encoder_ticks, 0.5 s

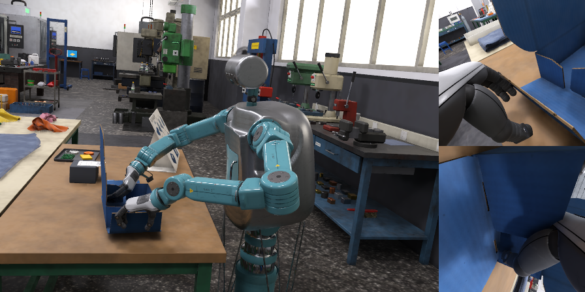R joints 68 42 -81 102 39 -28 -35, 585 -86 24, 77 2 -64, -6 100 -4, 0, tips 17 44 120, 21 58 123, 4 57 122. L joints 34 76 -39 118 68 -34 36, 489 277 68, 5 -42 -91, -98 15 -13, 53, tips 15 -13 124, 21 -81 125, 4 -81 125. Torso joints 244. Base. Camera 507 1492 577, -20 -96 -20, -98 18 9
2825,2520,1121,3209,2487,1732,1645,0,17,44,120,21,58,123,4,57,122,2439,2910,1602,3387,2827,1660,2456,53,15,-13,124,21,-81,125,4,-81,125,244,0,0,2048

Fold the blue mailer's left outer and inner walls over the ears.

2796,2521,1131,3200,2441,1752,1649,0,18,56,115,21,49,120,4,55,122,2614,2803,1564,3448,2748,1436,2350,54,15,-13,124,22,-82,125,4,-80,125,243,0,0,2048
